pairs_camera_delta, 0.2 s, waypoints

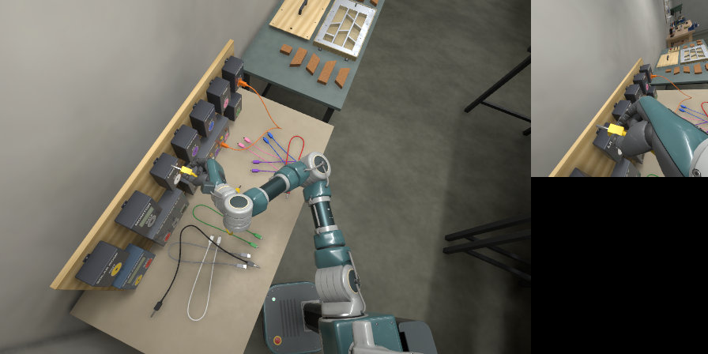R -222 -15 767, -88 -1 47, 22 -89 40, 2, tips 16 35 124, 16 60 125, 7 45 63, -10 43 56, -22 42 50. Base. Camera 1211, 9 -39 -91

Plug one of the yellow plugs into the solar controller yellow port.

position x=-12 y=+48 z=+20 rotation rx=-0.5 ry=+2.2 rz=-5.5 grip=-2 thumb thumb_x=+6 thumb_y=+37 thumb_z=-19 index index_x=+8 index_y=-38 index_z=-23 middle middle_x=+0 middle_y=+0 middle_z=+0 ring ring_x=+0 ring_y=+0 ring_z=+0 little little_x=+0 little_y=+0 little_z=+0 | base forward=+0 left=+0 turn_left=+0.0
